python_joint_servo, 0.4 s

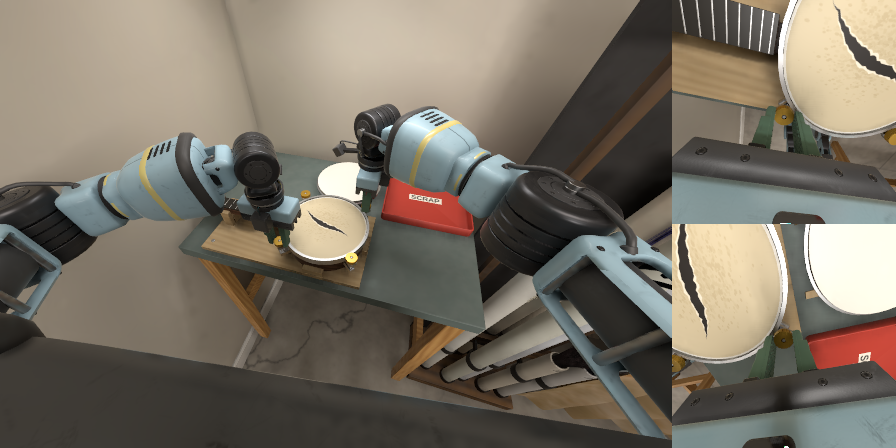R joints 105 -3 -86 41 -97 88 143, 619 -9 75, 0 0 -100, 99 -15 0, 25. L joints 95 41 -77 106 79 -96 -125, 472 186 74, -1 0 -100, -15 -99 0, 25. Torso joints 451. Base. Camera 165 11 501, 65 9 -75, 14 -99 0
right.servo_j([1.839, -0.061, -1.501, 0.715, -1.696, 1.542, 2.499])
right.gripper.move(0.025)
left.servo_j([1.656, 0.710, -1.337, 1.856, 1.385, -1.678, -2.181])
left.gripper.move(0.025)
torso.move(0.451)
base.move(0.000, 0.000, 0.000)

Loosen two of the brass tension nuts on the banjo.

right.servo_j([1.843, -0.061, -1.506, 0.718, -1.690, 1.542, 2.267])
right.gripper.move(0.000)
left.servo_j([1.652, 0.707, -1.329, 1.855, 1.382, -1.685, -1.939])
left.gripper.move(0.000)
